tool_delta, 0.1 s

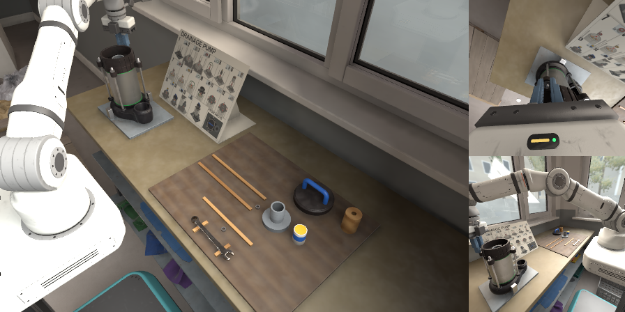R -428 571 1225, -1 100 1, 96 1 -28, 12. Base. Camera 809, 0 68 73, 100 1 0

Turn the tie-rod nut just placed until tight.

R500502499500500530510 B500500500
